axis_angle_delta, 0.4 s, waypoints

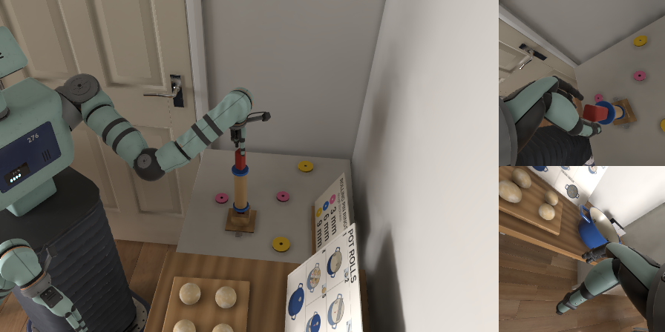R 427 -190 241, 0 0 -100, 100 0 0, 81, tips 13 -10 103, 18 89 104, 3 90 105. L 443 457 336, 24 -17 -96, 77 -57 29, 35, tips 13 -7 105, 13 -72 106, 5 -36 62. Base. Camera 1090 -381 1262, -43 59 -69, 81 59 0

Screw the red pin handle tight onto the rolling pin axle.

right position: 0.0 0.0 0.0; rotation: -0.36 0.93 0.06 0.1
left position: 0.0 -0.5 -1.0; rotation: -0.03 -0.07 1.00 37.9; gripper: 2.5; thumb: 0.0 -0.7 0.0; index: 0.0 0.7 0.0; middle: 0.0 -0.1 0.0
base: 0.0 0.0 0.0
